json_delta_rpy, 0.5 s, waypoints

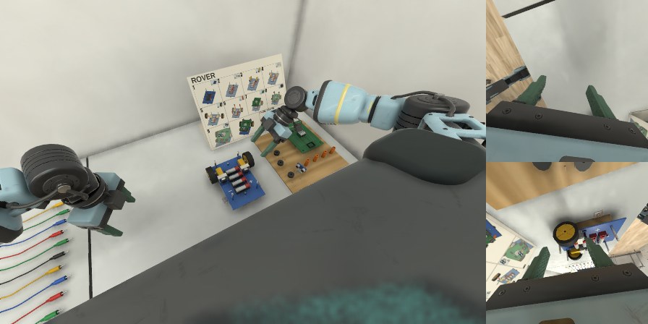R 513 -296 856, 3 61 -79, -100 5 0, 70. L 433 163 912, 1 0 -100, 88 -47 1, 78. Base. Camera 143 -34 1372, 52 -27 -81, -46 -89 0

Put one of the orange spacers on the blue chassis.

{"right": {"position": {"x": -66.5, "y": -105.6, "z": 9.3}, "rotation": {"roll": -23.6, "pitch": 1.8, "yaw": -37.0}, "grip": 0.28}, "left": {"position": {"x": -0.8, "y": -0.1, "z": -0.7}}, "base": {"forward": 0.0, "left": 0.1, "turn_left": 0.0}}
